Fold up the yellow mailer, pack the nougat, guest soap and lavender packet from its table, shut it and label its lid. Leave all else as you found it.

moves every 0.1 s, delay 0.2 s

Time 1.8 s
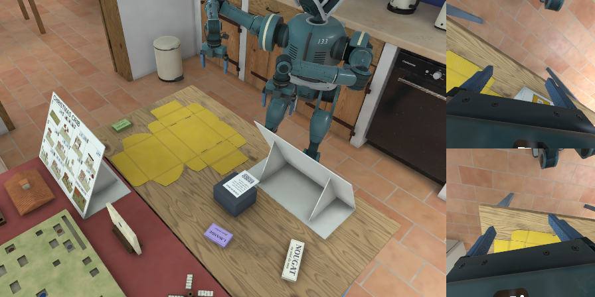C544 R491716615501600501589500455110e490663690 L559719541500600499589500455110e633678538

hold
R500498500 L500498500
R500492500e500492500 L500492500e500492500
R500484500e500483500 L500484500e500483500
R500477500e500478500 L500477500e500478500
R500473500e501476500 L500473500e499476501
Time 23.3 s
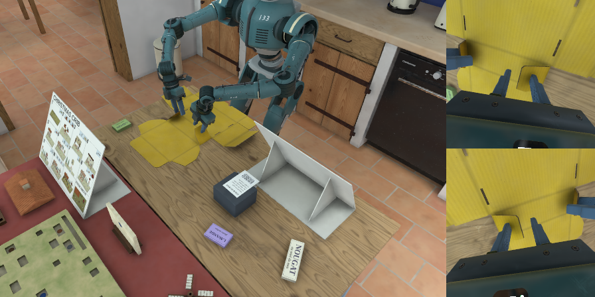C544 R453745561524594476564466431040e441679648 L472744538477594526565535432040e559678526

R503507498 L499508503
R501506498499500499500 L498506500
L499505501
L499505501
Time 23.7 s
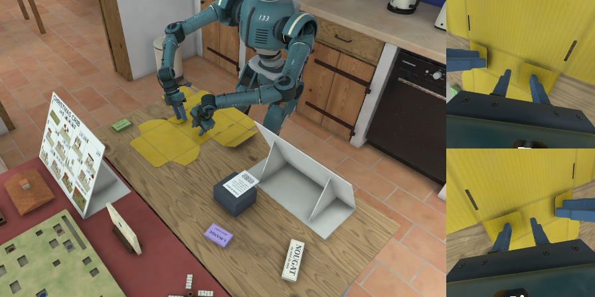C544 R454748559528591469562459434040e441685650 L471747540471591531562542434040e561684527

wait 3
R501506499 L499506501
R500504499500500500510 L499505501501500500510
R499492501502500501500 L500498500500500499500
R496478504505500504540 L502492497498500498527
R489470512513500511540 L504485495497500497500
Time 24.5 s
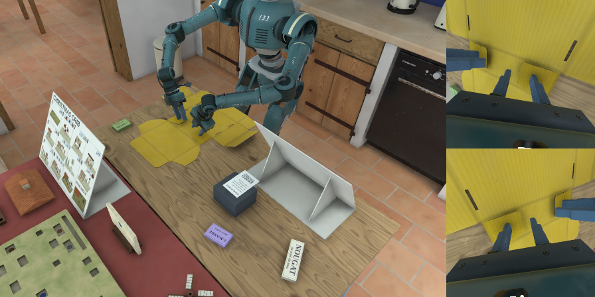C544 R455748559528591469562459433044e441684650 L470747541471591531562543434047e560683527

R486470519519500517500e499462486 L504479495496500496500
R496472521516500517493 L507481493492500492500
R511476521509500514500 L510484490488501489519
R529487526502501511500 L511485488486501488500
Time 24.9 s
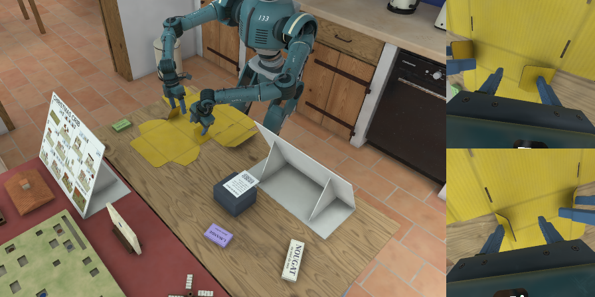C544 R450736565510599488567485428080e440671646 L472740539477594526564535432070e560678526

R542499531497501510500 L513486488487500488531
R548505532495500509500 L513484495491500491500
R549506532495500508500e497498506 L513482504494500494500e499483499
R550506533495500508500e500499499 L518489512496500496500e507487496
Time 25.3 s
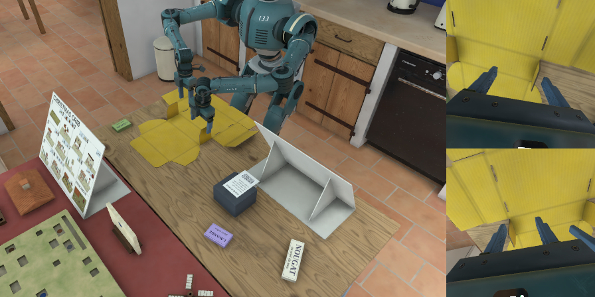C544 R464732577493599489568497427060e437668652 L477734534493600507568510427102e556670526

R550505533494500508500e504503491 L524499518498500498500
R550506533494501508500e508507482 L528505520499500498500
R549507533495501507480e514510473 L527507519498500498500
R545516533494500508500 L522513516
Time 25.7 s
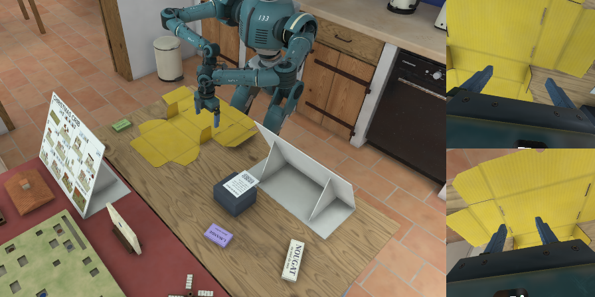C544 R485734592481596480568499427060e439668648 L486731540498600502568503427110e562667524

R539525531494500508500 L516519513500500499500
R530529524494501507500 L510520508
R516520513 L505517504
R505508505499500501500 L502510502
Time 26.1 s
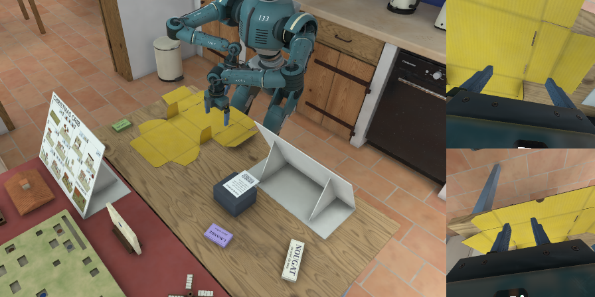C544 R503742606469591472568500427040e449680635 L495737546500600500568500427110e566670523

R500502501
hold
L500500500
R499501500 L500502500
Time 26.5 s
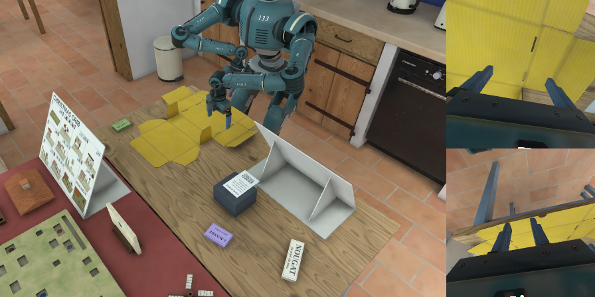C544 R505746608467589469568500427040e450682634 L495740547500600501568500427110e566671523

R499508501 L500514501
R499516502501500499500e500504502 L499527501
R499519503502500498500 L500528501
R498518502 L500522500
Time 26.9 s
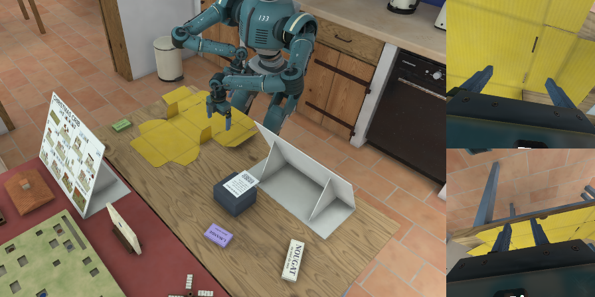C544 R505749608468590470568500427040e450683634 L495746547500600501568501427110e565674524

R498516500500499500500 L500517500
R497512497499499501500 L500515500
R494506494498500501500 L500512500
R490502491498501502500
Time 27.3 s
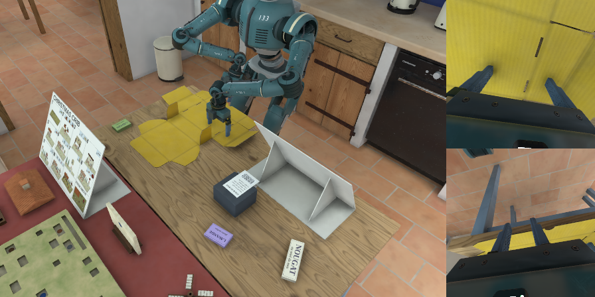C544 R504756608468590470569500427040e450686636 L495752547499600500568501427110e565677524

R489498490
R491495492499500501500
R493490493e497489499 L501512500500500499500
R494485493
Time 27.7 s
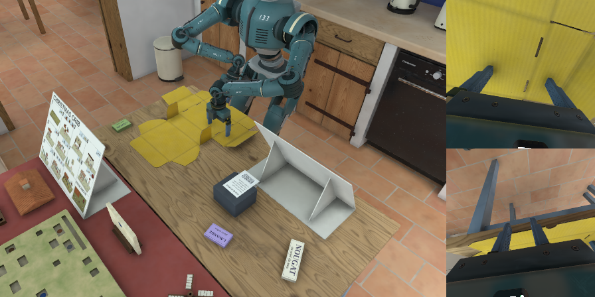C544 R501756606466589469568500427039e449685636 L495752547499600500568501427110e565677524

R494481492
R492479490
R489478488
R487480486
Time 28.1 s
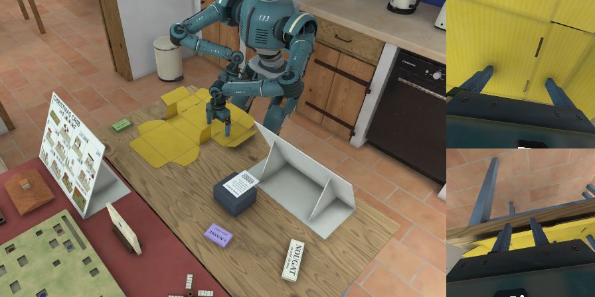C544 R500750605466589469569500427039e448681637 L495752547499600500569501428110e565677524

R483482484500500499500e491480509
R479485482502501497500e489479513
R476489480504501496500
R476494479504501496500
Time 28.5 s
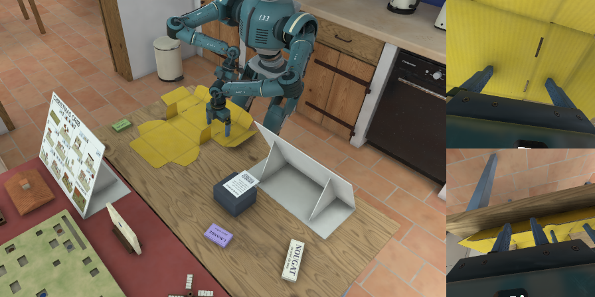C544 R493741599468590470569500427040e443671641 L495752547499600500569501428110e565677524

R475499478504501495500
R476505478504500495500
R477511479504500495500
R479517482505500495500
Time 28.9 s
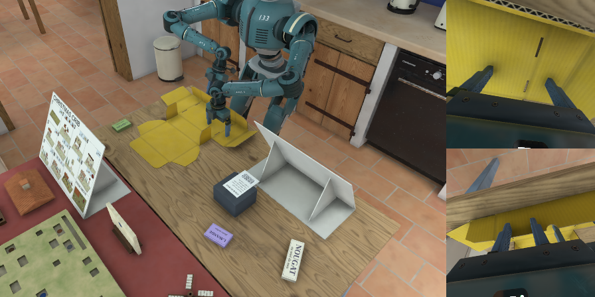C544 R484740590475594476569500427040e440668646 L495752547499600500569501428110e565677524

R484518487504501496500e501504499
R488516491503501498500e501503498
R489517492502501499500
R490518493502501499500
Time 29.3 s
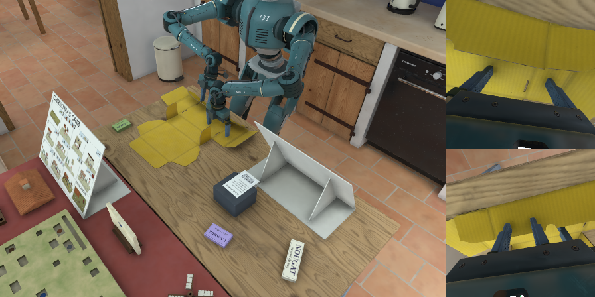C544 R479745586481597482569500428040e440669647 L495752547499600499569500428110e564677524

R491517494501501499500
hold
hold
R493514495
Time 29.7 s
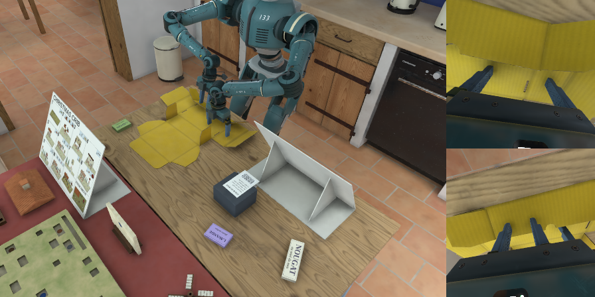C544 R479746585482597483569500428039e440670647 L495752547499600499569501428110e565677524

hold
R494512496
hold
hold
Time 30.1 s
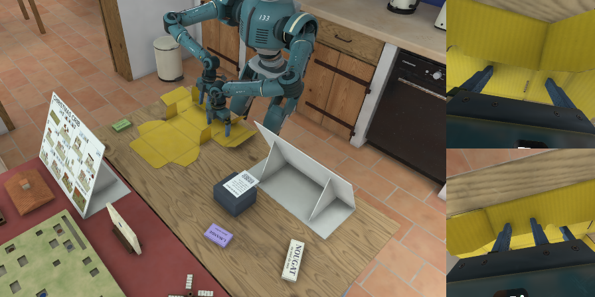C544 R478748584482597483569500428039e440671646 L495752547499600500569501428110e565677524

hold
hold
hold
R496507498
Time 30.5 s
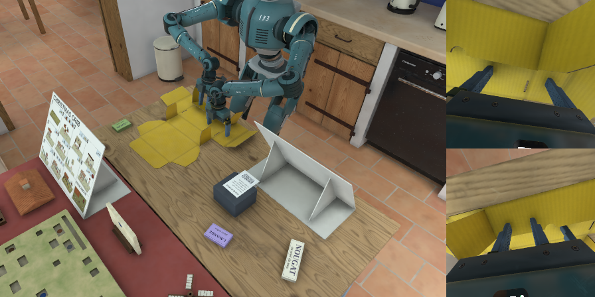C544 R478748584482597483569500428039e440671646 L495752547499600500569501428110e565677524

hold
hold
hold
R496507498
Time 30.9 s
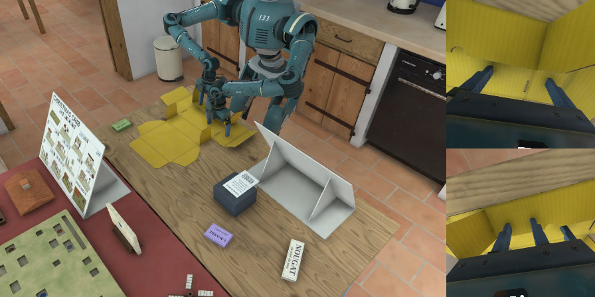C544 R478748584482597483569500428039e440672646 L495752547499600500569501428110e565677524

hold
hold
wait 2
R496507498
hold
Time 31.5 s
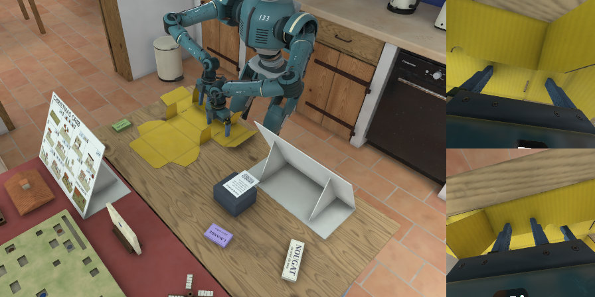C544 R478749584482597483569500428039e440672646 L495752547499600500569501428110e565677524

hold
R501494503498501502500
R508482509496501504500
R516479516495500506500 L502508501
R522480522495500506500 L502502501
R523479530500500501500e498488502 L502484501e500489498
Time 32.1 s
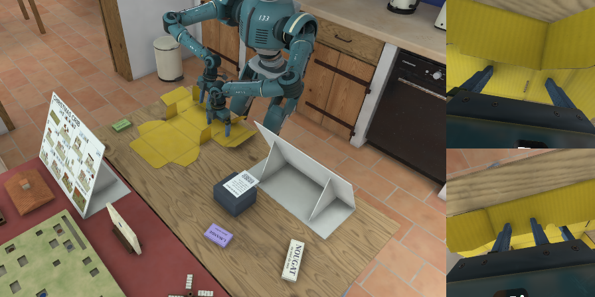C544 R480743587478595479569500427040e439669647 L495752547499600500569501428110e565677524

R518475536504502495500e494484511 L504463502500500499460e506479495
R509475538507507491500 L510449503500493500500e513473493
R502480534507514489500 L519450505500484500460
R495489525504525490500 L525462507500475499460
